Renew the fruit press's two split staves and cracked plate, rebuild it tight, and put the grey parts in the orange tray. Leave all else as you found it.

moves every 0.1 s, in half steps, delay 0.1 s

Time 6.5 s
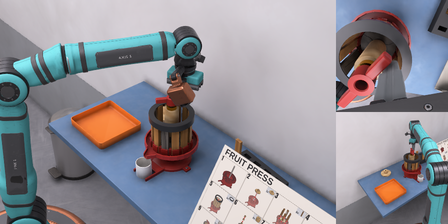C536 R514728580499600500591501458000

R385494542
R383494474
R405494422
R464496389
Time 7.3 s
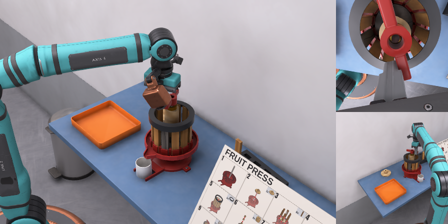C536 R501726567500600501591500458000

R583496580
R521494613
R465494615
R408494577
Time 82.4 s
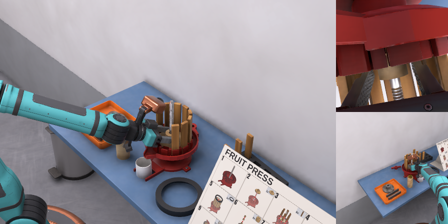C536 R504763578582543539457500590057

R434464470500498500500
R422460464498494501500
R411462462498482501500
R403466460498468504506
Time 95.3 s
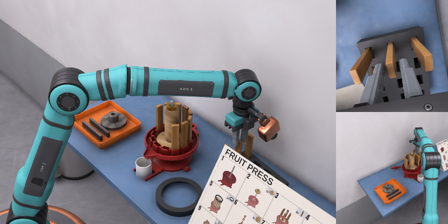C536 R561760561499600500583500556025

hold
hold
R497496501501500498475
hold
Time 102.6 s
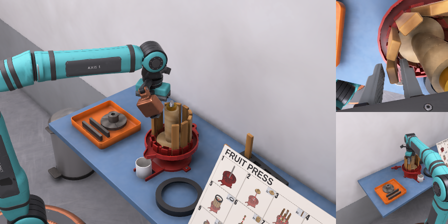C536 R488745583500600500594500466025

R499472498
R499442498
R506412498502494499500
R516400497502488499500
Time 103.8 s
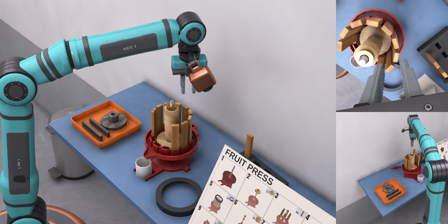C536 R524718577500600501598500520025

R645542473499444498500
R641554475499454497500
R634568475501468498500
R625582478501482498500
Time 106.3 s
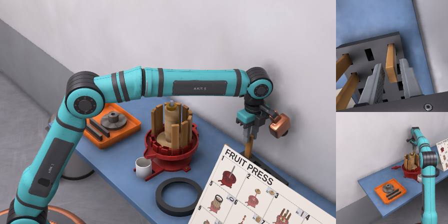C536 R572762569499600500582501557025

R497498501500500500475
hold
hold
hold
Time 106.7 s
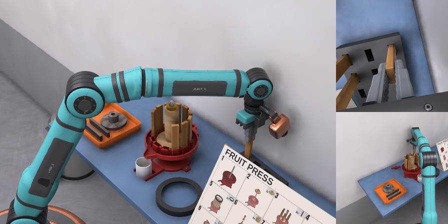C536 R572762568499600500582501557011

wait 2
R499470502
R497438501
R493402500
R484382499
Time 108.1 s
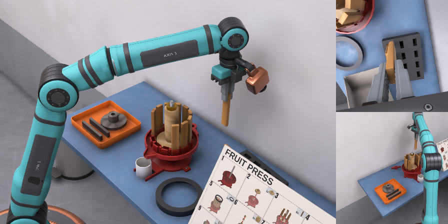C536 R542713566500600500581500559011

R354438496500494500500
R350456496
R348482497500496500500
R354512498500496500500
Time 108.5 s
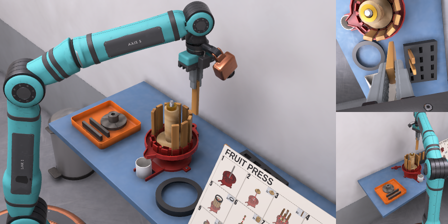C536 R515703566500600500579500562011

R375550503499494502500
R403584506
R436614509502496501500
R462628508
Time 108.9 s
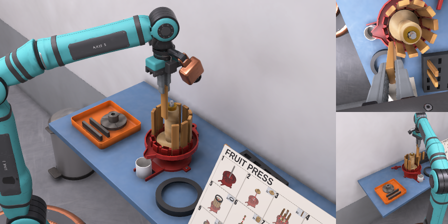C536 R494713566500600500577500564011

R482612506
R493584502
R497544500
hold
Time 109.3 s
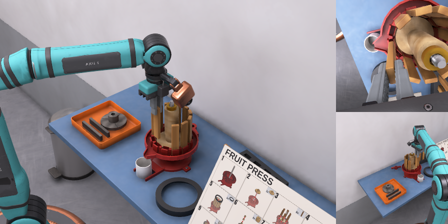C536 R491733567499600501576500565011

hold
R497498500
hold
R497500500
R498510499497498500500
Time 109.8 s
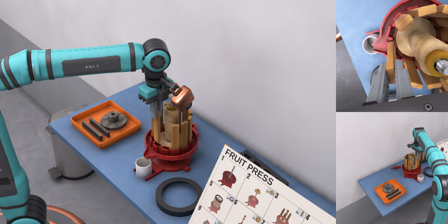C536 R491734567500600501576500565011

R498524499
R498534499
R498536499
R498536499
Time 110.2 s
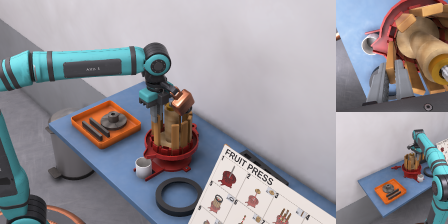C536 R491740567499600499576501565011

R497534500
R497524500
hold
hold
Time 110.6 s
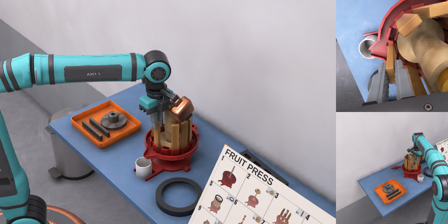C536 R491745567500600499576501565011

R498500499500500500514
hold
hold
R497496500
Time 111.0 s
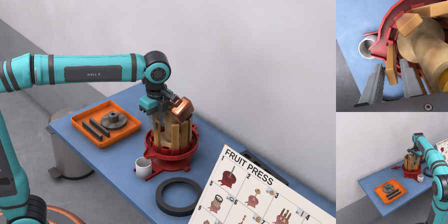C536 R491745567500600500576501565025

hold
hold
hold
hold
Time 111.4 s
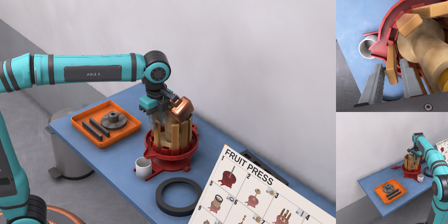C536 R491745567500600499576501565025

hold
hold
R498498499
hold
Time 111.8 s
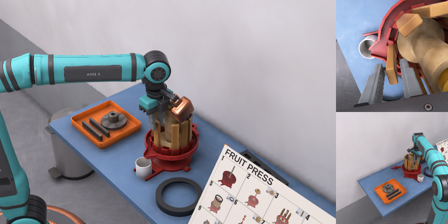C536 R491745567500600499576501565025

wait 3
R500474500
R500446500
R501420498
R508414497500502500500
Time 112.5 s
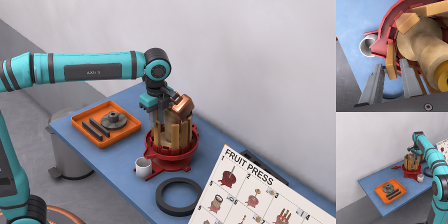C536 R491739567500600499576501565025

R535424490
R566446485500504500500
R603476478500508500500
R628502472500510500500
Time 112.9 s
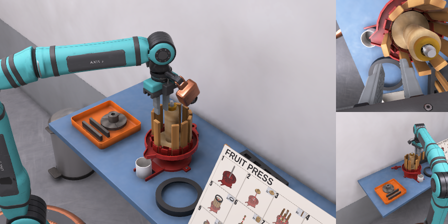C536 R499727565500600500577500564025

R639524469500512500500
R640540468500510500500
R636552470501510498500
R631564469501508498500
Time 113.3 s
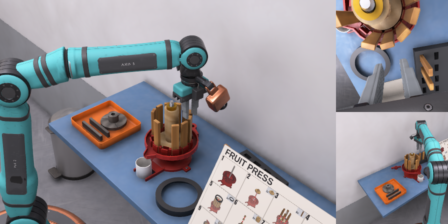C536 R525731559499600500581501559025

R622574473
R606580476
R574574483
R542562492
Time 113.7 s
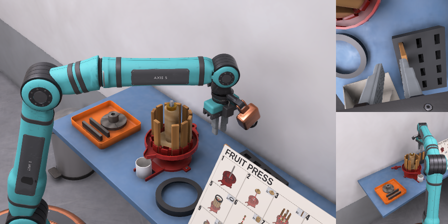C536 R547746554499600500583500556025

R514536497
hold
hold
hold
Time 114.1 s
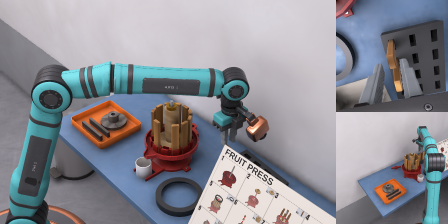C536 R550752553500600500583500556025

hold
hold
hold
R498496503
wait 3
R497520501
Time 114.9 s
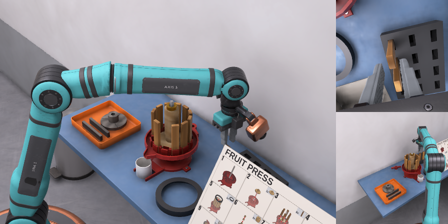C536 R551752554500600500583500556025

R497542501
R497552501
R497542501
R497522501498500499500
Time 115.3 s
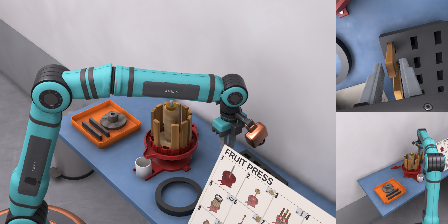C536 R551760554500600500583500556025

hold
hold
hold
R496498502500500500475
hold
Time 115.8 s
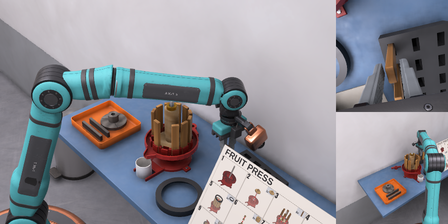C536 R550762554500600500583500556025

hold
R499496502
hold
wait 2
R497472501
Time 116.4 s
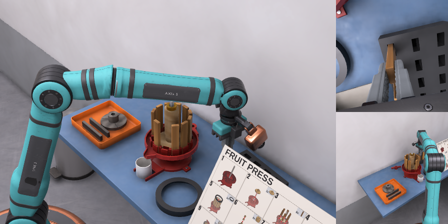C536 R550762554500600500583500556011

R497444501
R494410501
R491388503500502500500
R474372509500508500500
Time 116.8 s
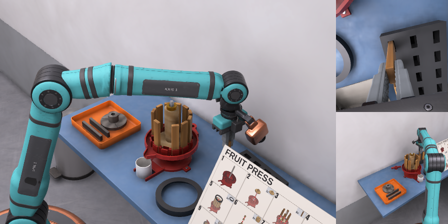C536 R550751554500600500583500556011

R456364516500512500500
R435366522500514500500
R420374526500516500500
R407384531500520500500
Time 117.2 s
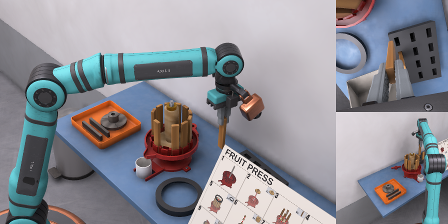C536 R542727557500600500587500550011

R397392532500522500500
R389400537500522500500
R383410538499522502500
R376422541501522503500
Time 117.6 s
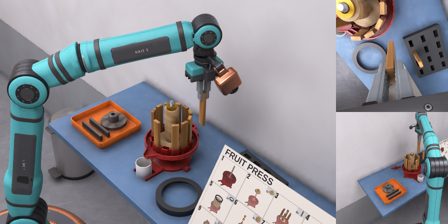C536 R523707563501600499593500537011

R373434541502522501500
R371456543502520501500
R377482541500516500500
R398518533499512502500
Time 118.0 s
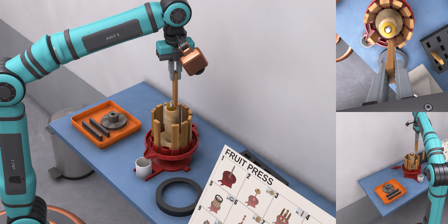C536 R500697570501600500597500524011

R425546523500508502500
R456562513
R478560506500504500500
R491538502
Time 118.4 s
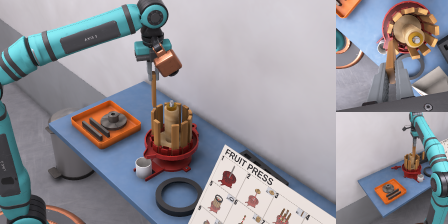C536 R487705575500600499598500519011

hold
R498500500
hold
hold
hold
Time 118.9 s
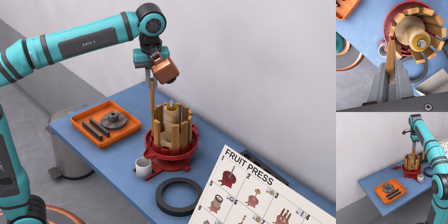C536 R487709575500600499598500518011

hold
R498498498
hold
R498498498
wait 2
R498522500
R498548500
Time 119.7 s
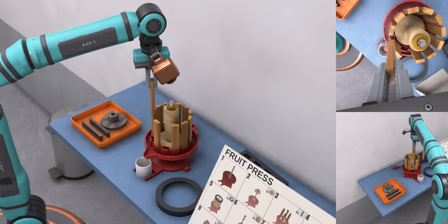C536 R487709574500600499598500518011

R496574499
R496586499500500498500
R496594499
R498592500
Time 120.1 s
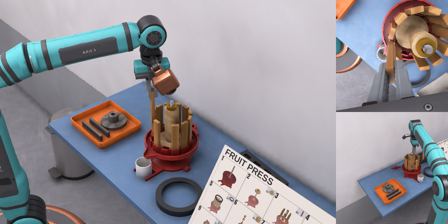C536 R487723574500600499598500518011

R500578500
R498558500
R498544500
R496538499
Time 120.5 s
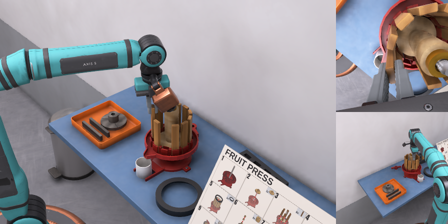C536 R487737574500600500598500518011

R498536500
R498534500
R498522500
hold
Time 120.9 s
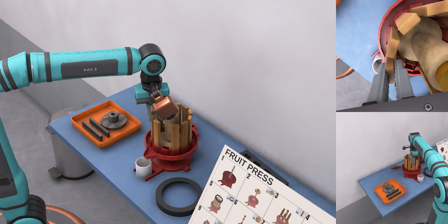C536 R487744574500600499598500518011

hold
hold
R498498500500500500514
hold
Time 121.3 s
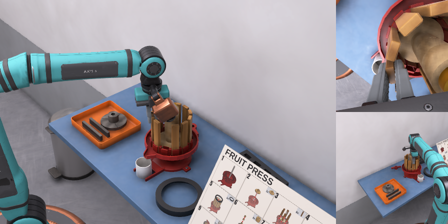C536 R487745574501600499598500518018

hold
hold
hold
hold
